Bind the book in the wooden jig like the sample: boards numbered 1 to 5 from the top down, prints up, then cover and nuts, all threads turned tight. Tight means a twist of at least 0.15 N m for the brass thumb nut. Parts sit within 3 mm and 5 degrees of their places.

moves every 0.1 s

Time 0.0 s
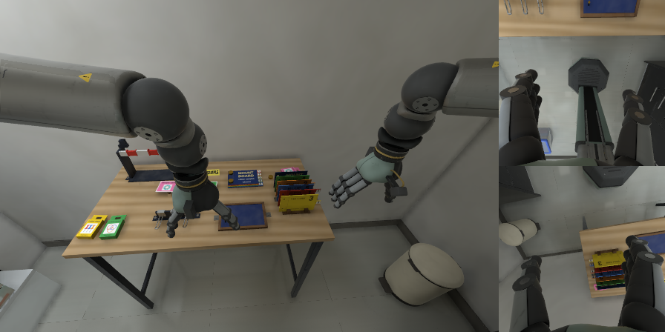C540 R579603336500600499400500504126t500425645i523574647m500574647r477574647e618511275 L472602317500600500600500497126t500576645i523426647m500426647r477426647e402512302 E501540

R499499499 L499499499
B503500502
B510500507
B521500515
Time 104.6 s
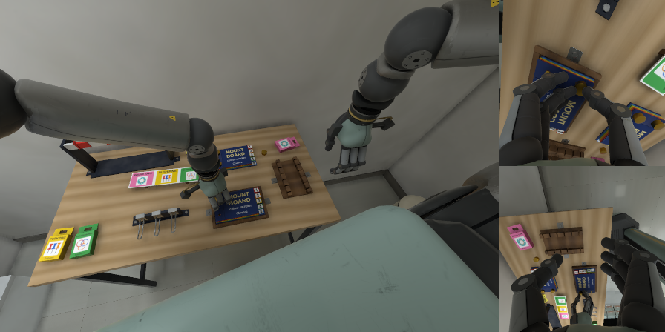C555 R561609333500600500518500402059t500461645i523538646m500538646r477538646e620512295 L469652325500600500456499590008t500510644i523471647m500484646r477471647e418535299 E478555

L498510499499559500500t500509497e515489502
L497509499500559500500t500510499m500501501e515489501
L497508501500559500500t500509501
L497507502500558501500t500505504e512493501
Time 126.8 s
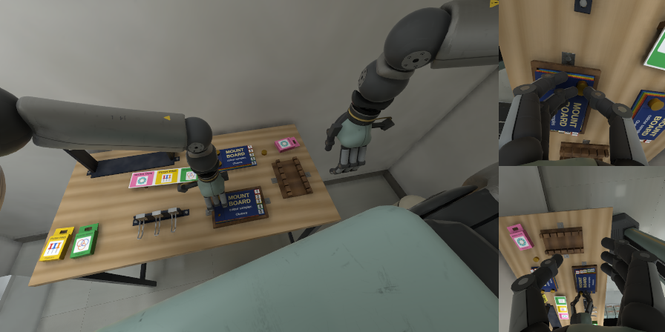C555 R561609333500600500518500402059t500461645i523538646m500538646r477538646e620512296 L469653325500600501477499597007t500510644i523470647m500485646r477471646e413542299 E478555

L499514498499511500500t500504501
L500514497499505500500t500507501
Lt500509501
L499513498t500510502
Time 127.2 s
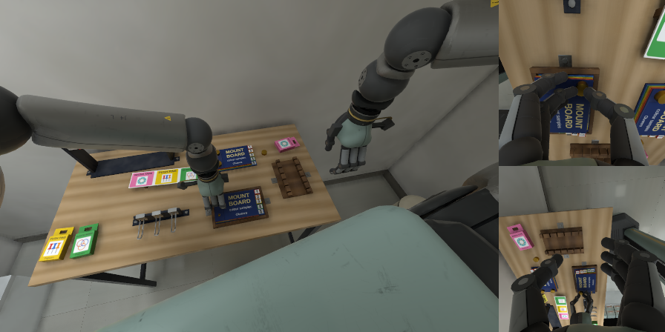C555 R561609333500600500518500402059t500461645i523538646m500538646r477538646e620512296 L469653324500600500487500599008t500512643i523470647m500487645r477471646e413542299 E478555

L499511499t500507502m500501501
L499504500t500501501m500500501
L499496500t500498500m500498501
L499492499t500499500i500499500r500499500
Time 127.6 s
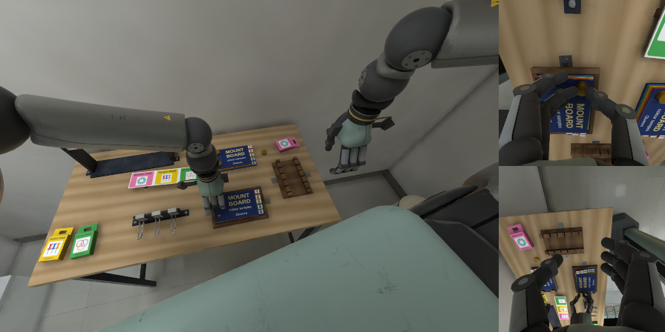C555 R561609332500600500518500402059t500461645i523538646m500538646r477538646e620511295 L469652324501600500487500599010t500514643i523470647m500486645r477471646e413541298 E478555

L500489498i500498500m500498500r500498500
L500485497t500506501i500496500m500493500r500496500
L499480498t500513501i500494500m500490501r500494500
L499470499t500513501i500496500m500491501r500496500
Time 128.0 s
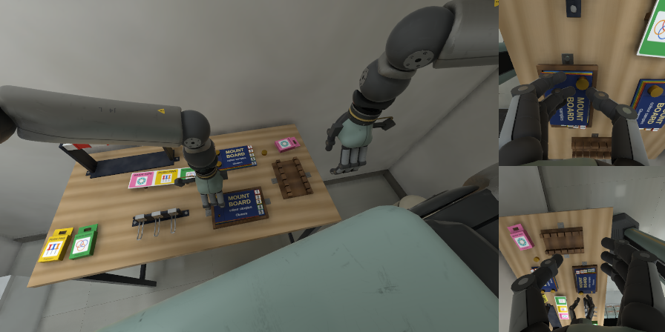C555 R561609332500600500518500402059t500461645i523538646m500538646r477538646e620511294 L469646323501600500487500599020t500518644i523467647m500480646r477467646e412537297 E478555

L499462499t500510501i500499500m500494501r500498500e498473493
L499458499i500501500r500501500
L499461498i500502500r500502500
L500469498i500503500m500499500r500503500
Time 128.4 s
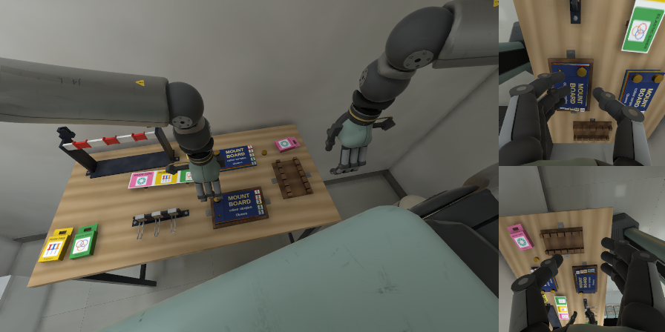C555 R561609332500600500518500402059t500461645i523538646m500538646r477538646e620511294 L469629323501600501487500599034t500527645i523466647m500475647r477466646e410525293 E478555

L499480498i500503500r500503500
L499490499i500504500r500503500
Lr500503500
Li500503500r500503500
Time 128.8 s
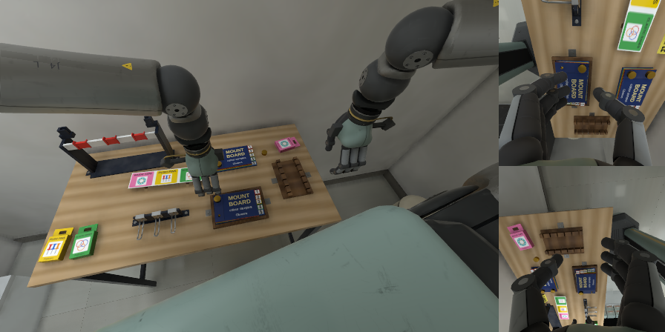C555 R561609332500600500518500402059t500461645i523538646m500538646r477538646e620511294 L469623323501600500487500599035t500527645i523469647m500474647r477469646e409522292 E478555

Li500503500r500503500
Li500503500r500503500 B500499499
Li500503500r500503500 B500493490
B499482473
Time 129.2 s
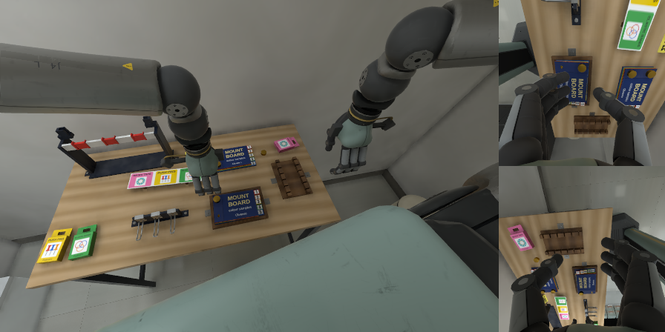C555 R562609332500600500518500402059t500461645i523538646m500538646r477538646e621512294 L470623323501600500487500599035t500527645i523473647m500474647r477473646e411522292 E478555

B497471456
B496463445
B496460441
L502499499500500501500 B497462444
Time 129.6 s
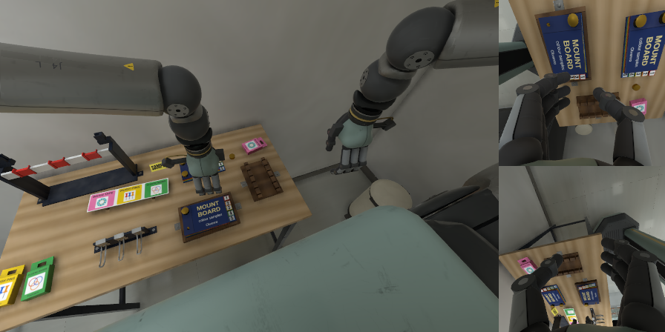C555 R562609332500600500518500402059t500461645i523538646m500538646r477538646e620512293 L469623323501600500487500599035t500527645i523474647m500474647r477474646e409522292 E478555

B498469453
B498481469
B499493487
hold
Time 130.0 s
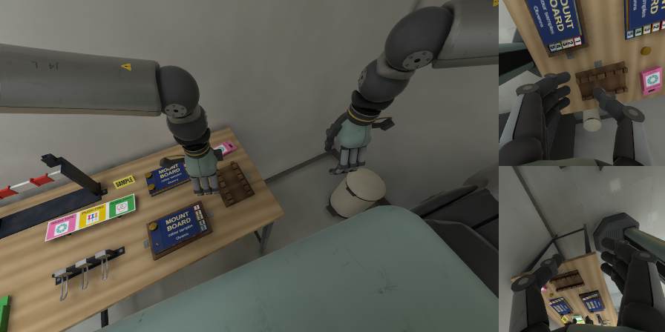C555 R560609331499600500518500402059t500461645i523538646m500538646r477538646e617511294 L467623323500600500487500599035t500527645i523474647m500474647r477474646e406522291 E478555

hold
hold
hold
L505499499
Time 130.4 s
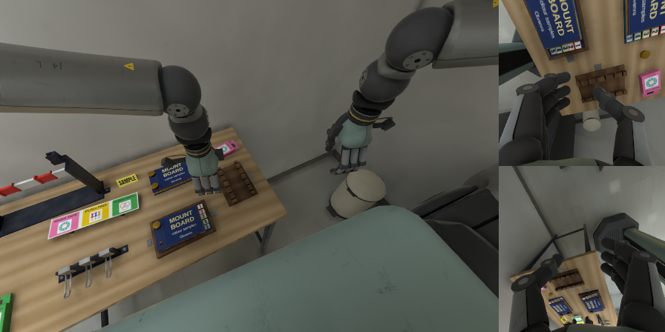C555 R562609332500600500518500402059t500461645i523538646m500538646r477538646e621512294 L469623323500600500487500599035t500527645i523474647m500474647r477474646e411522292 E478555

hold
hold
hold
hold
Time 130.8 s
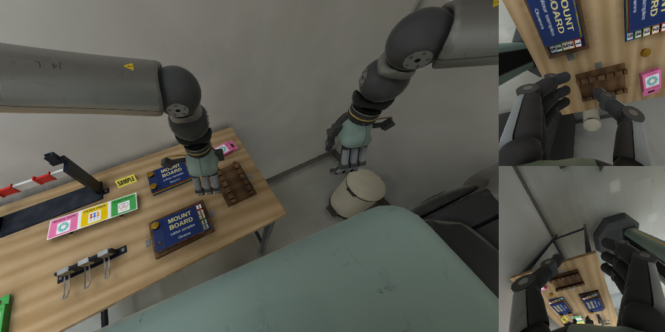C555 R561609332500600500518500402059t500461645i523538646m500538646r477538646e620511294 L469623323500600500487500599035t500527645i523474647m500474647r477474646e410522292 E478555

L500512499500497500500
L499523503500494500500
L490523521500488500500
L481517540501482500500
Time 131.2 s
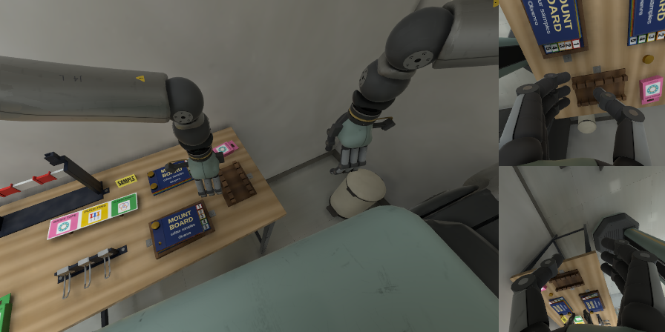C555 R561609332500600500518500402059t500461645i523538646m500538646r477538646e620512294 L467631328500600500477500597035t500527645i523474647m500474647r477474646e410528295 E478555

L476511549501480500500
L474507553500480500500
L474510554500480500500
L476517551501480500500
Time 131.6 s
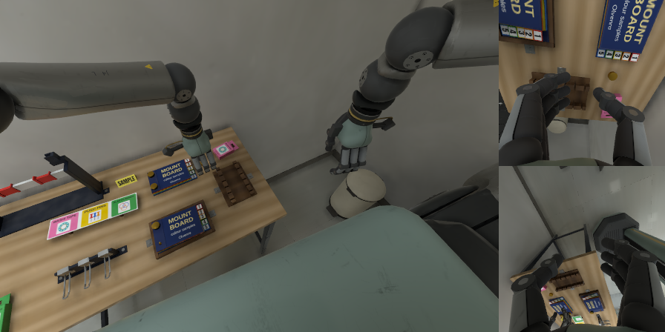C555 R562609332500600500518500402059t500461645i523538646m500538646r477538646e620512294 L457636351500600499449501586035t500527645i523474647m500474647r477474646e415535298 E478555

L480522544502482500500
L484525535501484500500
L491526518501489500500
L498522505501493500500
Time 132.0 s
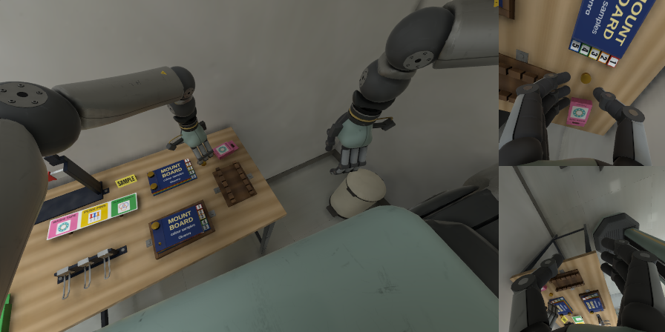C555 R561609332500600500518500402059t500461645i523538646m500538646r477538646e620512294 L450647366500600499430501572035t500527645i523474647m500474647r477474646e425547302 E478555

L500512499
L500503498
hold
hold
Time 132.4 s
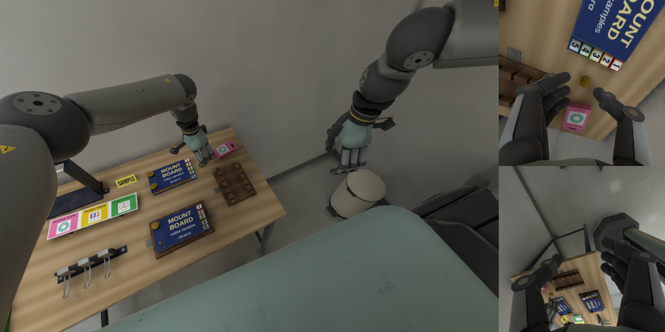C555 R561609332500600500518500402059t500461645i523538646m500538646r477538646e620512294 L450651366500600500428500570035t500527645i523474647m500474647r477474646e426550302 E478555

L498504503500502500500t500498500i500502500m500502500r500501500
L498509506499504499500m500501500
L499514504t500491498i500505499m500504499r500504499
L499515500t500499500i500501500m500500501r500500501
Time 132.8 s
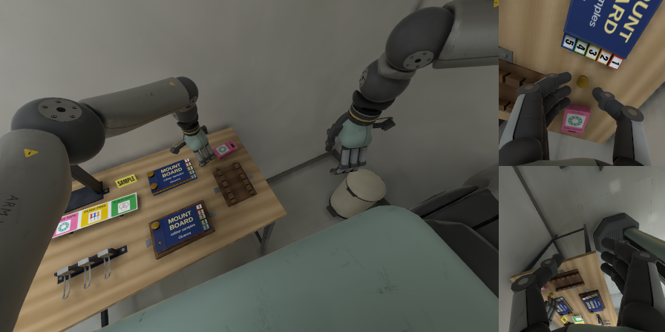C555 R561609332500600500518500402059t500461645i523538646m500538646r477538646e620512294 L450654368501600499431502572031t500524645i523476647m500476646r477475646e430553303 E478555

L499515498m500501500r500501500
L499513499
L500511498r500501500
L500507498
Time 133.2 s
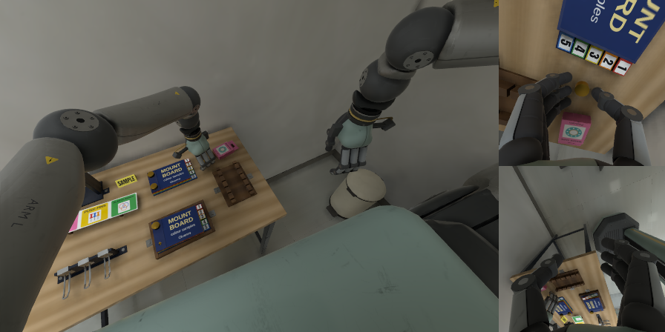C555 R561609332500600500518500402059t500461645i523538646m500538646r477538646e620512294 L450661368501600499431502572030t500524645i523477647m500477646r477476646e432558303 E478555

L500503498
hold
hold
Lt500497500i500504500m500503500r500504500
L499499498t500496500i500505500m500504500r500505500
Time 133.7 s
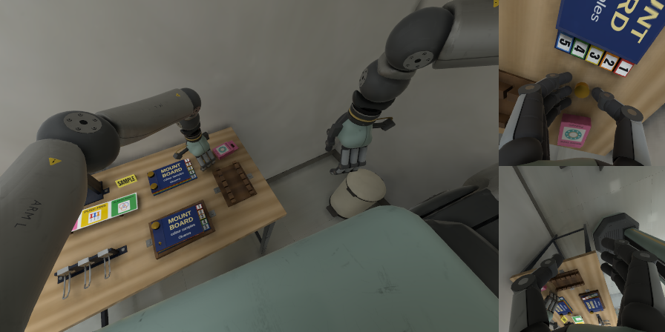C555 R561609332500600500518500402059t500461645i523538646m500538646r477538646e620512294 L449662369501600499431501572030t500524645i523477647m500477646r477476647e432559303 E478555

Li500505500m500504500r500505500
Lt500495500i500505500m500504500r500505500
Lt500499500i500501500m500500501r500501500
L500498497t500497499i500501499m500501499r500501499
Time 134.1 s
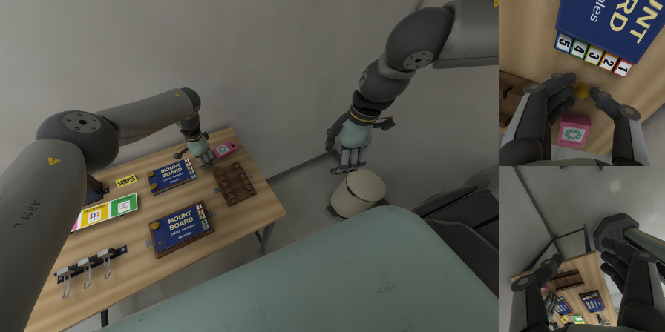C555 R561609332500600500518500402059t500461645i523538646m500538646r477538646e620512294 L449662369501600499431501572023t500521645i523483647m500480647r477483647e432558303 E478555

L500495498t500494498i500502499m500503499r500502499
L499491498t500493497i500503499m500505498r500503499
L499483498500494500500t500494498
L498475497500486500500t500494498i500503499m500506498r500503499
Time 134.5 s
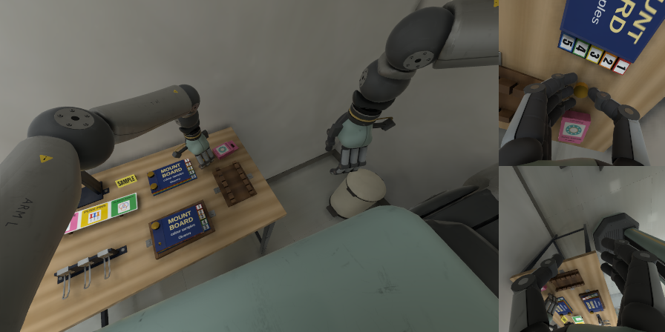C555 R561609332500600500518500402059t500461645i523538646m500538646r477538646e620512294 L449658368501600499428501569021t500518644i523485646m500480647r477485646e431556303 E478555

L498467493500477500500e485479499
L496463485500470500500t500495499m500507498
L490471469500465499500m500508498
L485481456500462499500e447485482
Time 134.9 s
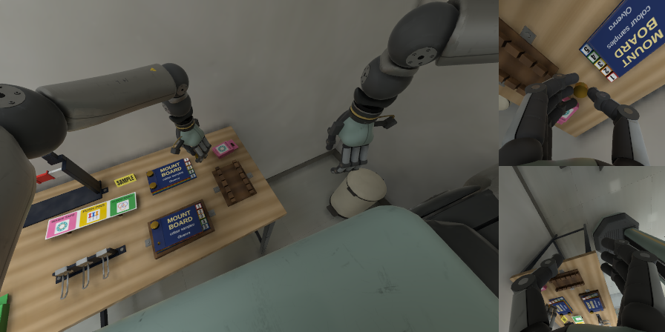C555 R561607332500600500518500402059t500461645i523538646m500538646r477538646e620511293 L447643362501600500406501533021t500518644i523487645m500480647r477486645e416546299 E478555

L483492448499463500500i500501500e449483478
L484497444499464500500e453491476
L485501442499465499500e454501473
L484500442500464499500e459494471
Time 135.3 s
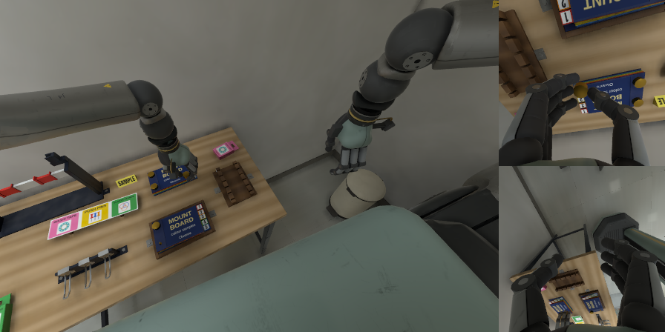C555 R562609332500600500518500402059t500461645i523538646m500538646r477538646e620512294 L442642342501600501401501485021t500518644i523487645m500480647r477486645e394543289 E478555

L483500441499463500500e464495471
L483499442499462500500e466502470
L483500443499461500500e468505469
L483500443499460500500e473497469
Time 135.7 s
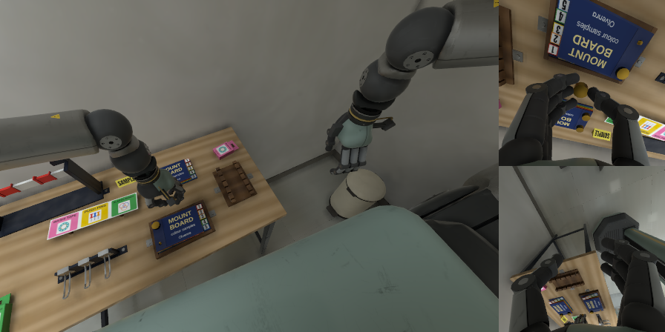C555 R562609332500600500518500402059t500461645i523538646m500538646r477538646e620512294 L433642314501600502429502429021t500518644i523487645m500480647r477487645e378542276 E478555

L483500442499459500500e476492468
L484500445499460500500e478498468
L488504456499461500500e483506475
L491509468499464500500e489510483
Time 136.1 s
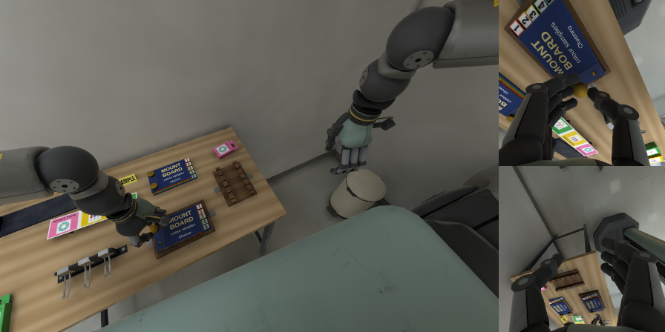C555 R562609332500600500518500402059t500461645i523538646m500538646r477538646e620512294 L427643291500600501483501402021t500518644i523487645m500480647r477487645e368542262 E478555

L495511484499472500500
L498510495499482500500
L500505500499491500500
hold
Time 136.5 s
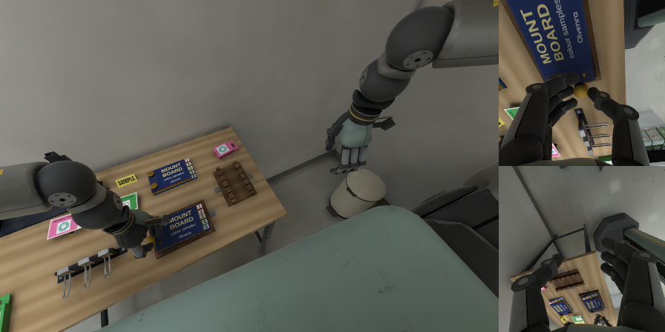C555 R562609332500600500518500402059t500461645i523538646m500538646r477538646e620512294 L426647287500600500513500401021t500518644i523487645m500480647r477487645e367545260 E478555

hold
L500499498
hold
hold
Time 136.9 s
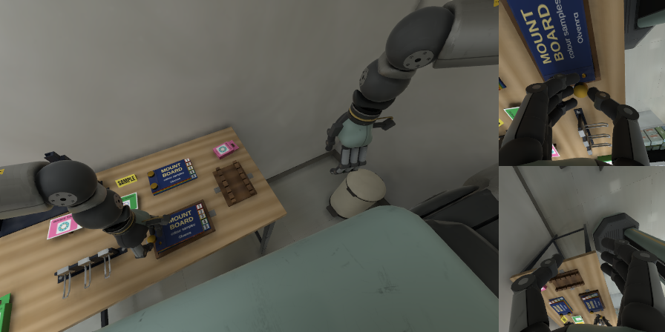C555 R562609332500600500518500402059t500461645i523538646m500538646r477538646e620512294 L426647287500600500513500401021t500518644i523487645m500480647r477487645e367545261 E478555

L500500500
hold
hold
L501499499501500500500
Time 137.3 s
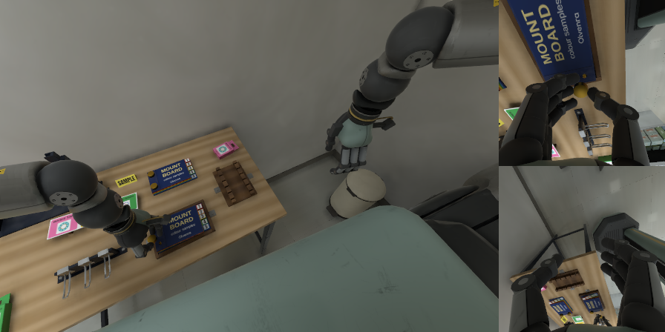C555 R562609332500600500518500402059t500461645i523538646m500538646r477538646e620512294 L426647287500600500513500401021t500518644i523487645m500480647r477487645e367545261 E478555

Lm500509497r500501500
hold
L503502498
L509507496
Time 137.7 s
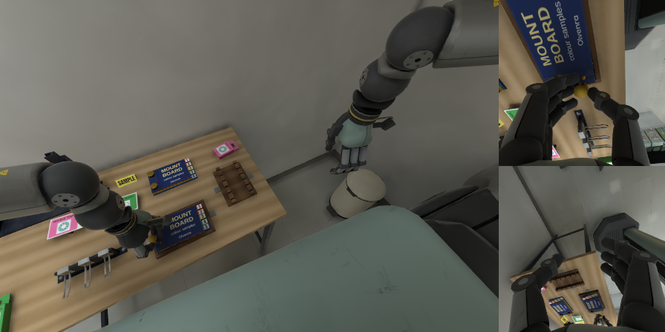C555 R562609332500600500518500402059t500461645i523538646m500538646r477538646e620512294 L427647287500600500513500401020t500518644i523487645m500480647r477487645e367545261 E478555

L509510496
L505509497
L501506499
L500505499500500499500
